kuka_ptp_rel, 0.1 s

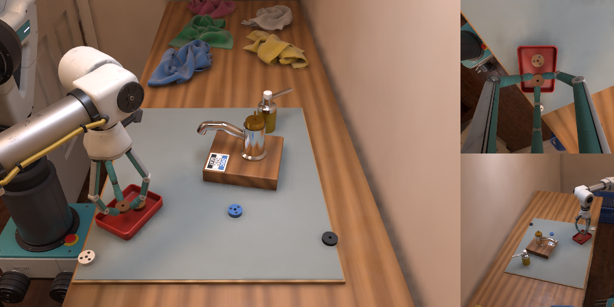R joints 119 82 -96 131 -83 95 -71, 381 -294 58, 0 0 -100, 51 -86 0, 24, tips 0 -17 199, 16 9 199, -17 10 199. Torso joints 175. Base. Camera 608 -860 654, -1 77 -63, 100 1 -1

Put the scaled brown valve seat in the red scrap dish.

GRIP(9.1)
SET_index({index_x 1.0, index_y 0.1, index_z 1.0})
